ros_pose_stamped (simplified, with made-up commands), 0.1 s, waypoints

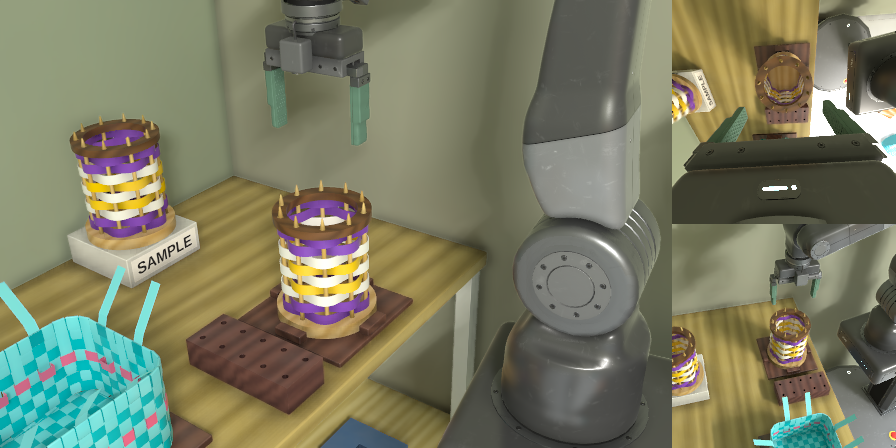R 405 -89 281, 0 0 -100, -99 14 0, 110. Camera -23 680 613, 41 -78 -47, -89 -45 -4
pose: {position: {x: 0.4055, y: -0.0891, z: 0.2813}, orientation: {x: -0.656, y: 0.755, z: 0.001, w: 0.001}}
gripper: {position: 0.1100}

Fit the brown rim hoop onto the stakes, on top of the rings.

pose: {position: {x: 0.4053, y: -0.0890, z: 0.2876}, orientation: {x: -0.653, y: 0.758, z: 0.001, w: -0.001}}
